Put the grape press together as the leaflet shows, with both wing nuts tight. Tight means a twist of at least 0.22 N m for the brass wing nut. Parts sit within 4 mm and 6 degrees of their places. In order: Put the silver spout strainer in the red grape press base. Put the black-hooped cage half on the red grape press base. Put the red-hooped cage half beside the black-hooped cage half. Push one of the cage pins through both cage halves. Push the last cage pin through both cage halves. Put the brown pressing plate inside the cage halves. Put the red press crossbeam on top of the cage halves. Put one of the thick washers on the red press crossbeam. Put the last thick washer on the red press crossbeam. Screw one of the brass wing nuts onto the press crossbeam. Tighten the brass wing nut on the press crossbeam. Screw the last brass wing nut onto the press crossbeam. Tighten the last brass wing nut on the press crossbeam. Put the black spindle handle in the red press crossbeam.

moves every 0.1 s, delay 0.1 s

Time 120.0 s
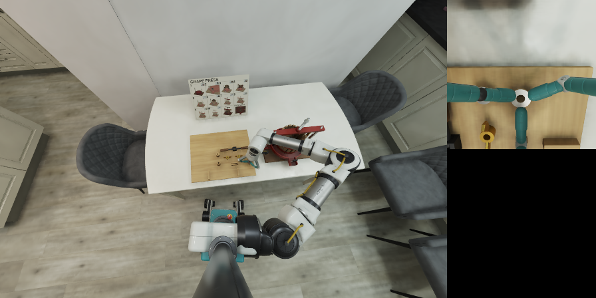C567 R542749329500600500458500409018t500486666i513508667m486508667e616644292

hold
hold
hold
Ri498498499
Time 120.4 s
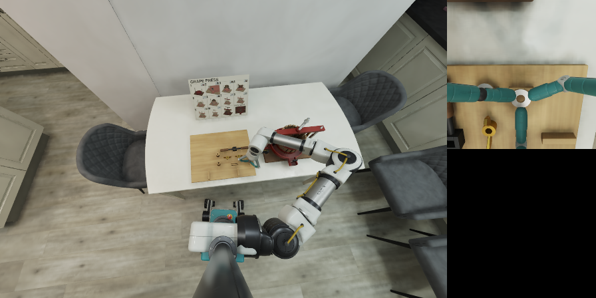C567 R542746329500600500458500409018t500486666i513508667m486508667e616643292

hold
R499498499
R502494499
R508488497e508494490
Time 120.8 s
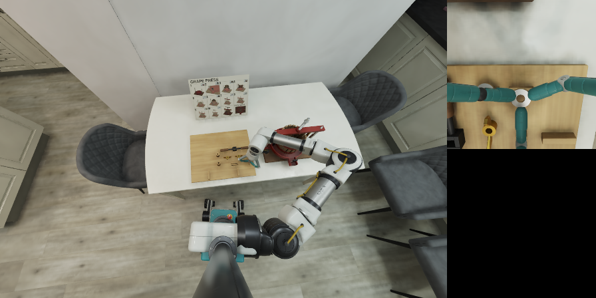C567 R542746329500600500458500409018t500486666i514508667m486507667e616643292

R520479495e519491477
R533472492e528491464
R547467489e535494451
R556465487e539496441
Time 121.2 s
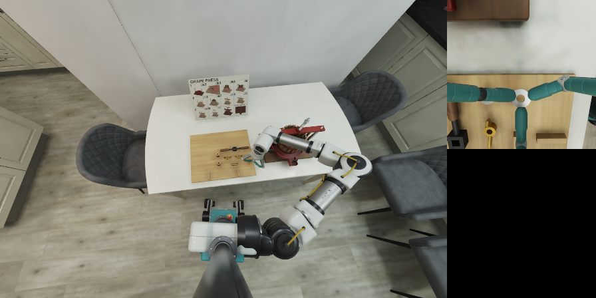C567 R549740327500600500458500409018t500486666i514508667m486507667e621640286

R561465486
R562467485
R563468485
R564468486m504498497
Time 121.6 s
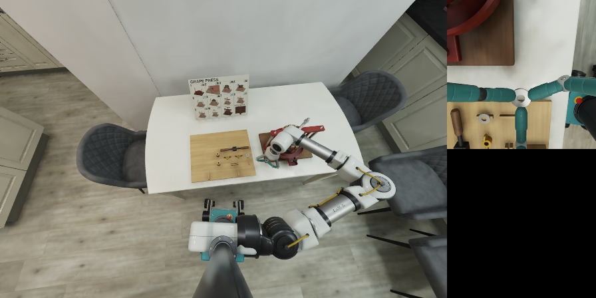C567 R568730323500600501458500409018t500486666i514508667m486508667e632640267

R565468487499501500500t500503499i498498499
R565467490i497497499m505498497
R565467493
R564466499
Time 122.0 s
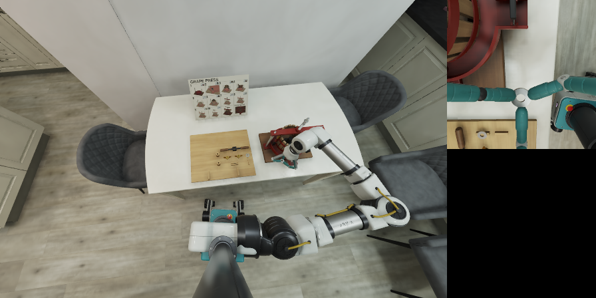C567 R589720320499600500458500409018t500485667i514507667m487508666e638645248

R563466505i496498498m504497498
R562465512
R560465520
R557465527i497498499m503498499
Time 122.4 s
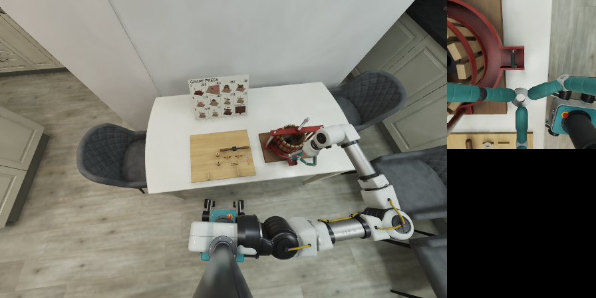C567 R607710321499600500458499409018t500485667i514507667m487508666e640647239

R551466536501501498500t500504498
R546467544i496498498m503497498e491477531
R540469551e488473541
R537470555e483469549
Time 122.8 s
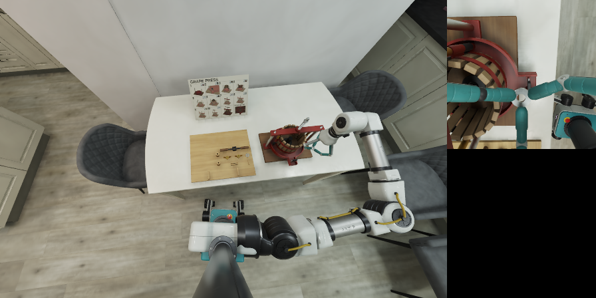C567 R626699333499600500457499410018t500486667i514507668m487508667e639643244

R534473558
R532478560
R530487558
R526497552
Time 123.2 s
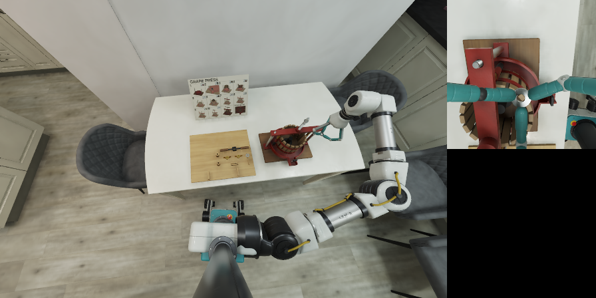C567 R638691351499600499457499410018t500486667i514508667m487507667e633633260

R519506538
R511511523
R505510510
Rt500502498i498498499m502499499
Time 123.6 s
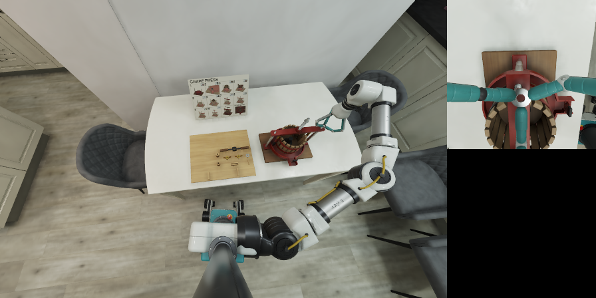C567 R644693362500600500457500410018t500486667i514508667m487507667e625631274

hold
hold
hold
hold
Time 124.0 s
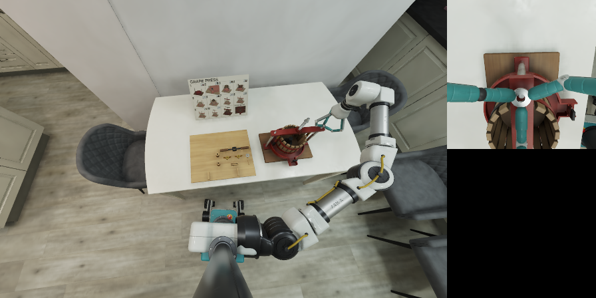C567 R645694363500600500457500410018t500485666i514507668m487508667e625632275

hold
R498498498
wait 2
R497501498
R497503498
R497504498
R498504499
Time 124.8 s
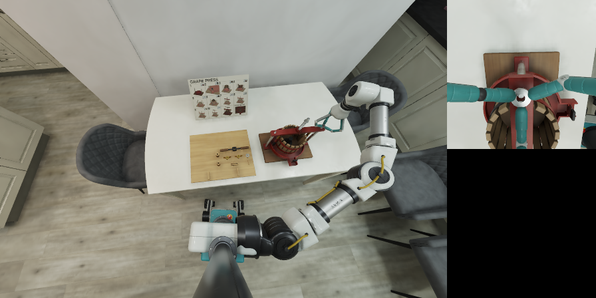C567 R645694363500600500457501410018t500485666i514507668m487508667e626632275

R498504499
R498504499
R499505499
R499505499
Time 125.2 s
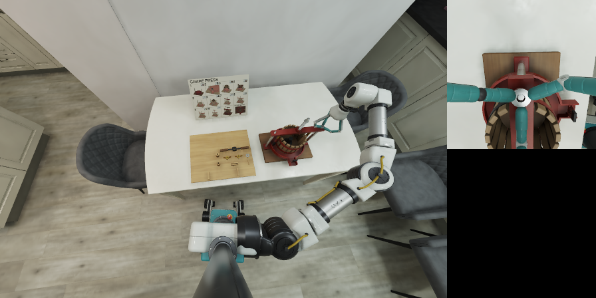C567 R644696363500600500457501410018t500485666i514507668m487508667e626633275

R499505499
R498504498
R498502498
hold
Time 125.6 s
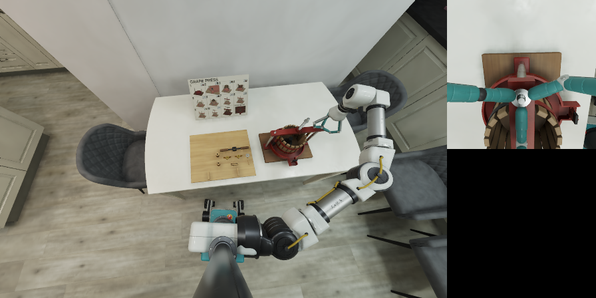C567 R644698363500600500457501410018t500486666i514507668m487508667e626634275

hold
hold
Rt500501500i499499499m501499499
Rt500501500i499500500m500500501
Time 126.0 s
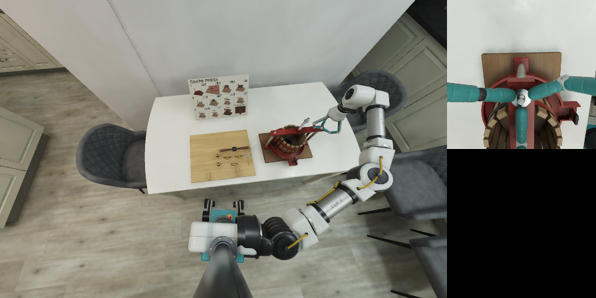C567 R644699363500600500457501410018t500486666i514507668m487508667e626634275

Rt500499500i501501500m499501500
Rt500498500i502501500m498501500
Rt500497500i503501500m497502500
Rt500492501i506504500m493504500
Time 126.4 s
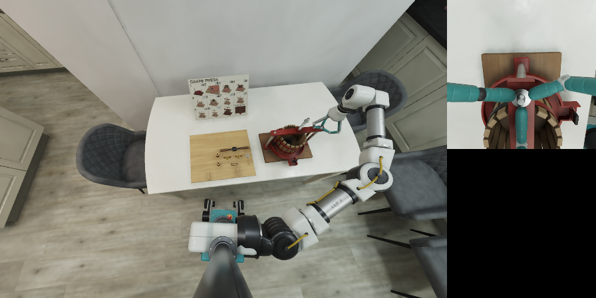C567 R644699363500600500457501410020t500485666i515508668m486508667e626634275

hold
Rt500495501i504503500m496502500
hold
hold
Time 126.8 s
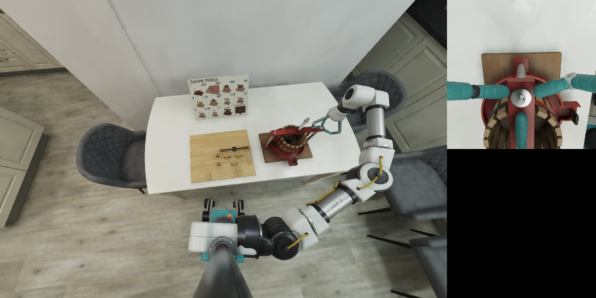C567 R644699363500600500457501410035t500477667i521512668m479512667e626634275

Rt500499500
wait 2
R499492499
R498485497
R493474490500499500500
R486468480500497500500
